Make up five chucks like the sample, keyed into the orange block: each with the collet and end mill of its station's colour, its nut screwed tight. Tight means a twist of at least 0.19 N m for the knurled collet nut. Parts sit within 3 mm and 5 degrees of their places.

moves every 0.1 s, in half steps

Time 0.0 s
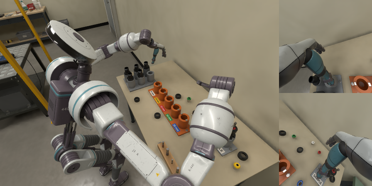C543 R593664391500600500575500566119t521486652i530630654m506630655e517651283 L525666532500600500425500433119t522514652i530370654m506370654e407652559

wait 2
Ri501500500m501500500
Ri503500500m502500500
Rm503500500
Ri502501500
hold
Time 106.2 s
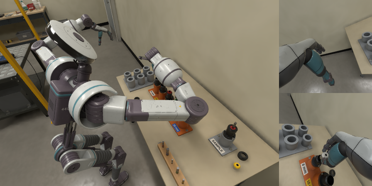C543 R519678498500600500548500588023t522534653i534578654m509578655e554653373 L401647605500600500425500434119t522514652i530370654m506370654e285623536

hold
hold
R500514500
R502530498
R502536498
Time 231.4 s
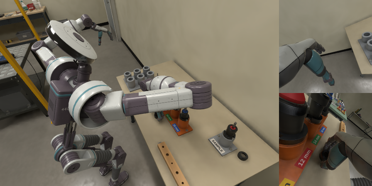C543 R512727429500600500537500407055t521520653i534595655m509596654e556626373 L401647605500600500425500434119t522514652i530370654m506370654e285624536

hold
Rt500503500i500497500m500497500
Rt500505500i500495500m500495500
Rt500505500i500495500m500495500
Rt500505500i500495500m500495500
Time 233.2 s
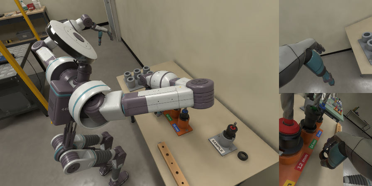C543 R511713429500600501531501405040t522528653i534588655m509588654e555620370 L401647605500600500425500434119t522514652i530370654m506370654e285624536

R505392503500516500500e490440477
R509394507500518500500e490440475
R514396512498518500500e490448479
R521396519498518500500e487434484
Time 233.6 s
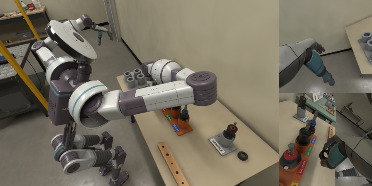C543 R513693430500600501521501402040t522528653i534588655m509588654e553608364 L401647605500600500425500434119t522514652i530370654m506370654e285624536

R529400526498520502500e481420493
R539408536498520500500e482428501
R550418544500522500500e486454511
R560432553500522500500e491474520
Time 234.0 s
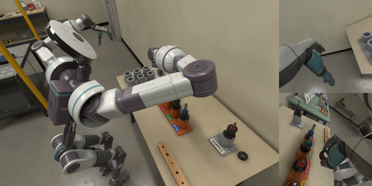C543 R522672439500600501504501400040t522528653i534588655m509588654e550594364 L401647605500600500425500433119t522514652i530370654m506370654e285624536

R569444559500522500500e493480532
R567466558500522500500e497490533
R555492548500522500500e501504532
R536512532500518498500e502508526
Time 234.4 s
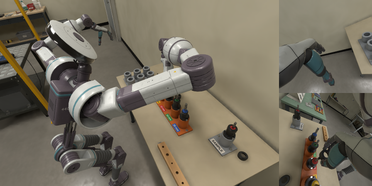C543 R535667450499600500488500401040t522528653i534588655m509588654e549592370 L401647605500600500425500433119t522514652i530370654m506370654e285624537

R519516515
R505508503
hold
hold
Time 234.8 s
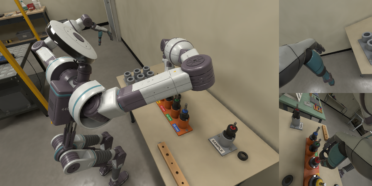C543 R536668451500600500486500401040t522528653i534588655m509588654e550593372 L401647605500600500425500434119t522514652i530370654m506370654e285624537

hold
hold
R502526502
R502552500e507524507
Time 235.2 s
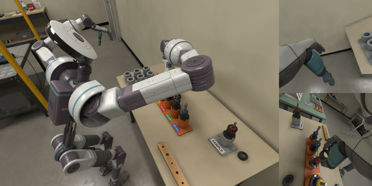C543 R536672451500600500486500401040t522528653i534588655m509588654e550594372 L401647605500600500425500434119t522514652i530370654m506370654e285624537

R502570500e509528507
R500566500e508526509
R500554500e507526507
R500538500e505520505
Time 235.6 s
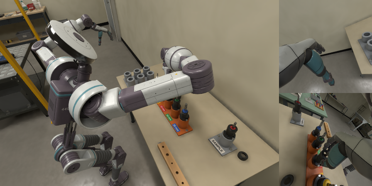C543 R537685451500600500486500401040t522528653i534588655m509588654e552600374 L401647605500600500425500434119t522514652i530370654m506370654e285624536

R498526500e503510504
R498520500502502500500
R500510500502508500500
R498504498500518500500
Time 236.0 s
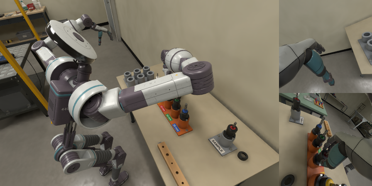C543 R537688451500600501483501401040t522528653i534588655m509588654e552602375 L401647605500600500425500434119t522514652i530370654m506370654e285624536

R498504498500534500500
R500504500500554500500e502508488
R500504498500580502500e503508469
R500504498500602502500
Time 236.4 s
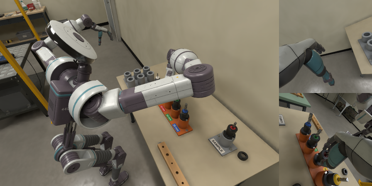C543 R537688451501600501440501420040t522527653i534588655m509587654e552603372 L401647605500600500425500434119t522514652i530370654m506370654e285624536

R500504498500612502500e503516433
R500504498500614502500
R500504498502616502500e495516397
R500504498502616502500e489514386
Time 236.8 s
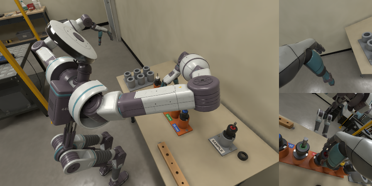C543 R537688451502600500401501489040t522527653i534588655m509587654e552606355 L401647605500600500425500434119t522514652i530370654m506370654e285624536

R500504498502616502500e484528381
R500504498502614502500
R500504498504610501500
R500504498504604501500e466508394
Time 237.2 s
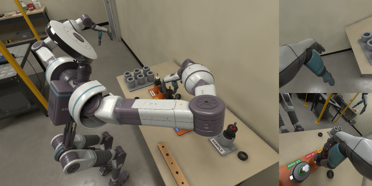C543 R537688451501600499423501564040t522527653i534588655m509587654e548611332 L401647605500600500425500434119t522514652i530370654m506370654e285624536

R500504500504590501500
R500502500504576501500
R502504500504568499500
R502504500502566500500
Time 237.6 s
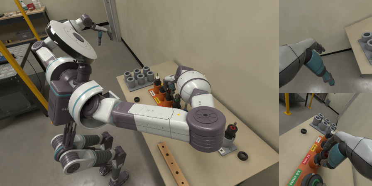C543 R536688451500600500467500595040t522527653i534588655m509587654e542610318 L401647605500600500425500434119t522514652i530370654m506370654e285624536

R500504500502564500500e485518462
R500504500502564500500e490536467
R502504500502562500500e494540475
R502504500502564500500e498538486
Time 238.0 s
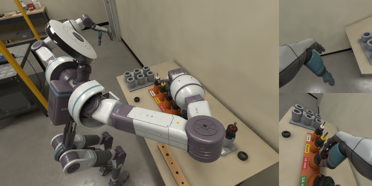C543 R536688451500600500512500599040t522527653i534588655m509587654e540615312 L401647605500600500425500434119t522514652i530370654m506370654e285623536

R502502500500568498500e504530501
R502502500500572498500
R502502500502574498500t503532491i497483496m500486496
R502502500502580498500e523488551
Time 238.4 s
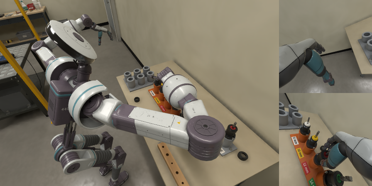C543 R536688451500600500560500580040t522527653i534588655m509588654e542619315 L401647605500600500425500433119t522514652i530370654m506370654e285624536

R502502500500586498500
R502502502500594500500e537472597
R500502502500598500500
R500502502498604498500e536470640
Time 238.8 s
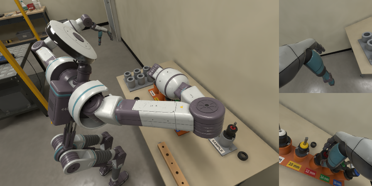C543 R536688451499600502597500524040t522527653i534588655m509587654e549615332 L401647605500600500425500433119t522514652i530370654m506370654e285624537

R500502502496610499500e531476649
R500502502496614499500e522482644
R498504502496614501500e507452635
R500502500496588501500e493438605
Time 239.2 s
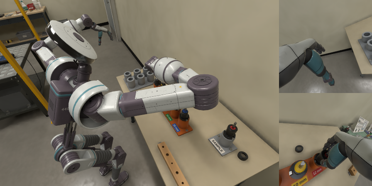C543 R537688451500600503585501447040t521527653i534588655m509588654e553608359 L401647605500600500425500434119t522514652i530370654m506370654e285624537

R500502500494546499500
R500502500496514501500
hold
hold
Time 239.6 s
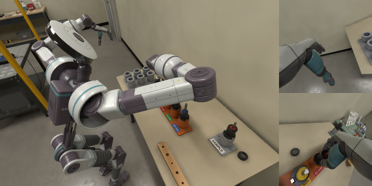C543 R537688451501600501578500437040t521527653i534588655m509587654e552604366 L401647605500600500425500434119t522514652i530370654m506370654e285624537

R500502500498496500500t501517497i499491498m500493498e496482503
Rt500501500i500500501m500500501e494474503
R500502500500496500500t500499500i500501500m500501500e493476505
R500502500500494500500e494482503
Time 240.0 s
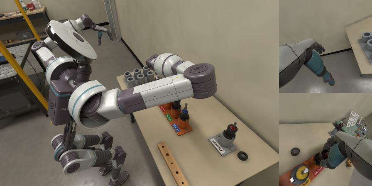C543 R537688451501600501580500439044t522525653i534590655m509589655e551600367 L401647605500600500425500434119t522514652i530370654m506370654e285624537

R500504500500490500500t500500499i500500499m500501499e496486499
R500502500500484502500t499500500i500501500
R500500500500472502500t500496500i500505500m500505500
R500498500500456500500t500493500i499508500m500508500
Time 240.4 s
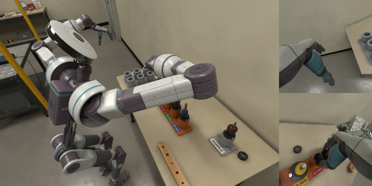C543 R537688451500600500588500453050t521523653i534593655m509593654e551598364 L401647605500600500425500434119t522514652i530370654m506370654e285624537

R500500498500428500500t500495500i499505500m500506500
R502500498500404500500t500498500m500502500
R502500498502392500500t500501500i500499500
R499498496504390499500e475538354
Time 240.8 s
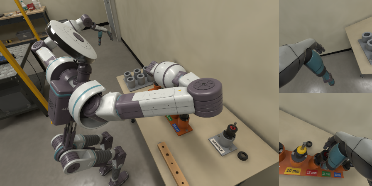C543 R537689451500600499598500519056t521520653i533596655m509596654e550602346 L401647605500600500425500434119t522514652i530370654m506370654e285624536

R499498496504396499500
R500498498504402499500e465540374
R502500500502412502500
R502500500502420502500
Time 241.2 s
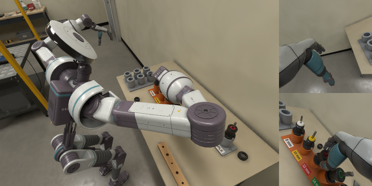C543 R536688451501600498564500577055t521520653i533596655m509596654e544609322 L401647605500600500425500434119t522514652i530370654m506370654e285624536

R502502500503424504500e476524441
R502500500503428504500
R502498500503434504500
R502498500502436502500e497532482
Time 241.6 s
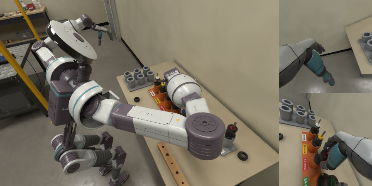C543 R536688451501600499518501598055t521520653i533596655m509596654e540612313 L401647605500600500425500434119t522514652i530370654m506370654e285624537

R502500500502436502500
R502502500503436504500e507536503
R502502502501436504500e513538518
R500500502500434502500
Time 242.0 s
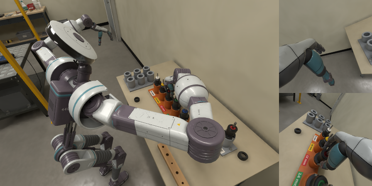C543 R537689451501600500472500596055t521520653i533596655m509596654e542620314 L401647605500600500425500434119t522514652i530370654m506370654e285624537

R500496502500428502500
R500498500498422502500
R500500502498414502500
R498502502498402502500e536500591
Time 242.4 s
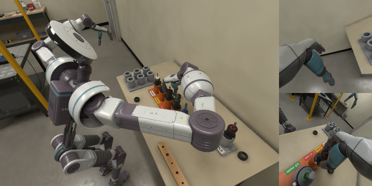C543 R537688451501600501424500564055t521520653i533596655m509596654e547622324 L401647605500600500425500433119t522514652i530370654m506370654e285624537

R498502502498394500500
R501498504498390500500e534492616
R498500502496388501500 Le500500500
R498498502496388499500
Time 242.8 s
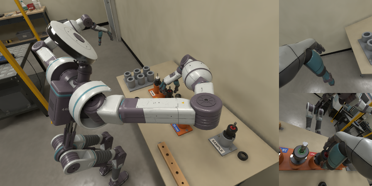C543 R537688451500600502400500490055t521520653i533596655m509596654e553621345 L401647605500600500425500434119t522514652i530370654m506370654e285624537

R498498502496388499500e514478609
R498500502496388499500
R498496502495388497500e503478589
R498500502495388497500e495446580
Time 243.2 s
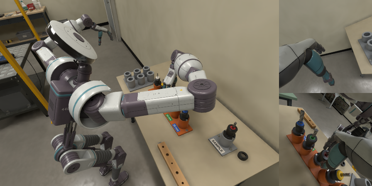C543 R537689451500600502438501421055t521520653i533596655m509596654e555618364 L401647605500600500425500433119t522514652i530370654m506370654e285624537

R498498502497396496500e489424565
R498496502498422498500e489442544
R498498498496450499500
R502498500498476498500
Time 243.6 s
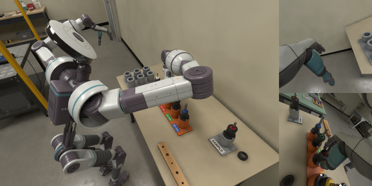C543 R536688451500600500484500401055t521520653i533596655m509596654e553608373 L401647605500600500425500433119t522514652i530370654m506370654e285624537

hold
R500500500
hold
hold
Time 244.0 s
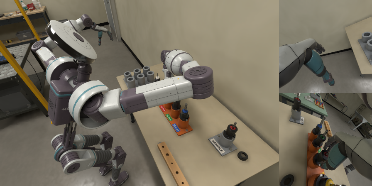C543 R537688451500600500485500401055t521520653i533596655m509596654e553608374 L401647605500600500425500434119t522514652i530370654m506370654e285624536

Ri500499500
Rt500504500i500496500m500496500
R500500500500502500500t500505500i500494500m500495500
R500500500500504500500i500494500m500495500
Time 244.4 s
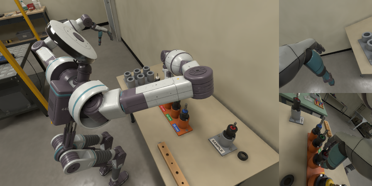C543 R536688451500600500484500401047t522524653i533591655m509592654e553607374 L401647605500600500425500434119t522514652i530370654m506370654e285624536

R500500500500506500500t500504500i500494500m500495500
R500500500500506500500t500499500i500499500m500495500
R498500500500506500500m500495500
R498500502500508500500t500501500i500497499m501500500
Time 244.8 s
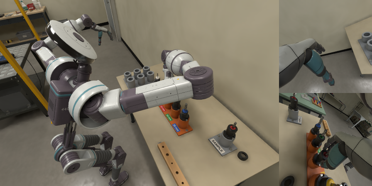C543 R536688451500600500479500402045t521523653i534590655m509588655e553608374 L401647605500600500425500434119t522514652i530370654m506370654e285624536

R500500502500514500500t501513498i499492498m500496498
R500500502500526500500t502525495i499486497m499490496e501500492
R500500502500542500500t503532492i498482496m499485495
R500500500500570500500t503530492e502506473
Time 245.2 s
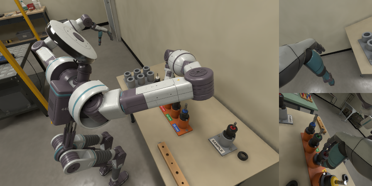C543 R536688451501600500457500410040t521527653i534588655m509587654e553608373 L401647605500600500425500434119t522514652i530370654m506370654e285624536

R500500500500598502500t503530492i498481496m500485496e502508451
R500500500502612502500
R500500498502614502500t503531491e498512415
R500500498502614502500
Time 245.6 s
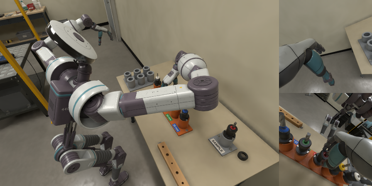C543 R536688451501600500405501468040t520526653i534587655m510586654e554610360 L401647605500600500425500434119t522514652i530370654m506370654e285624536

R500500498502614502500e488514391
R500500498502614502500e480510384
R500500498502614502500
R500500498504608501500e469506386
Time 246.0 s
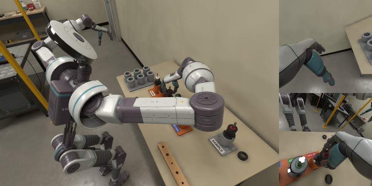C543 R537688451500600499412501548040t520526653i534586655m509586654e550612338 L401647605500600500425500434119t522514652i530370654m506370654e285624536

R499500496504602499500
R498498498504590499500t506532491i497484495m499487495e467498414
R498498498504576499500
R498498498502566500500
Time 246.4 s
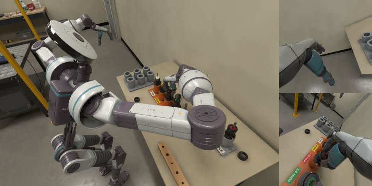C543 R537688451500600500457500590040t520526653i533587655m509586654e544612321 L401647605500600500425500434119t522514652i530370654m506370654e285624536

R496500499502564500500e481508457
R496498499502564498500e483518462
R496498499502564498500e488532467 Le500498500
R496498499502562498500e494540475
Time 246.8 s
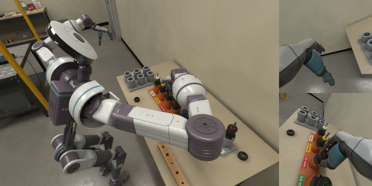C543 R537688451499600500502500600040t520526653i533587654m509586654e541615314 L401647605500600500425500434119t522514652i530370654m506370654e285624537

R496498499502564498500
R496498501502568498500
R494498501502568498500
R496498501500570498500
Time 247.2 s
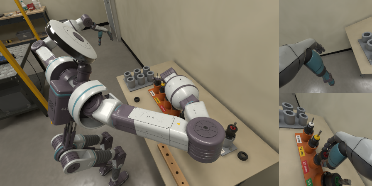C543 R537689451499600500548500588040t520527653i533588654m509587654e541618313 L401647605500600500425500434119t522514652i530370654m506370654e285623536

R496498503500576498500e523482555
R496496503500582498500
R494496503500590498500
R495498505498598498500e539468625
